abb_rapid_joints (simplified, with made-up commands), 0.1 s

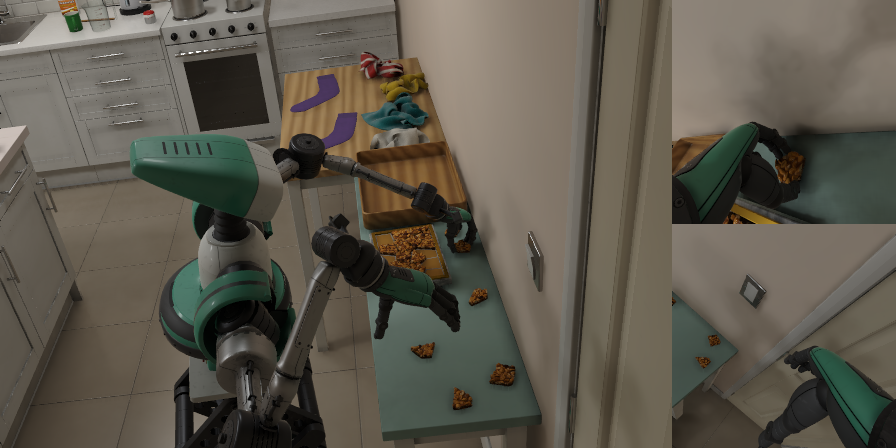R joints 116 95 -54 118 -80 105 -156, 318 -395 421, 3 -1 -100, 100 0 3, 96, tips 15 -12 123, 21 106 124, 4 106 125, -13 107 122, -28 104 102. L joints 95 53 -109 84 52 -54 78, 620 334 21, 2 0 -100, -89 -45 -2, 41, tips 15 -18 125, 24 -74 126, 6 -75 126, -10 -41 62, -21 -39 56. Torso joints 270. Base. Camera 131 -1295 1229, 8 83 -54, 98 -17 -12
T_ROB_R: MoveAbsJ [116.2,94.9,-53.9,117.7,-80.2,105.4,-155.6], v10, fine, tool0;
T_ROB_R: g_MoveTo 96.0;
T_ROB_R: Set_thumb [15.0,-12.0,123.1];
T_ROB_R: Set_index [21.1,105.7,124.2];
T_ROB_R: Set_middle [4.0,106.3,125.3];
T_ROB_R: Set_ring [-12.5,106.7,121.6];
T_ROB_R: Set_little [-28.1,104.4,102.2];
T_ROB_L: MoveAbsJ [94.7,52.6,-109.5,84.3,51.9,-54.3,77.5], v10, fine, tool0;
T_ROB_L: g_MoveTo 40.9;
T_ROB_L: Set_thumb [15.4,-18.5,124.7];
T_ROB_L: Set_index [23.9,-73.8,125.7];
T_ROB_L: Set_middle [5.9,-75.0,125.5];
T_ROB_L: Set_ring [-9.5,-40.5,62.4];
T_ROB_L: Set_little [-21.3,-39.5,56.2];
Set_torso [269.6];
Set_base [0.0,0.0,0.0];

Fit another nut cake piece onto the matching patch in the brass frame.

T_ROB_L: MoveAbsJ [97.1,54.4,-108.0,86.5,54.0,-56.5,74.2], v150, fine, tool0;
T_ROB_L: g_MoveTo 25.9;
T_ROB_L: Set_thumb [15.9,-22.3,124.3];
T_ROB_L: Set_index [23.8,-71.4,124.7];
T_ROB_L: Set_middle [5.8,-73.1,125.2];
T_ROB_L: Set_ring [-9.6,-40.6,62.2];
T_ROB_L: Set_little [-21.0,-39.3,56.7];
Set_base [0.1,-0.1,0.0];
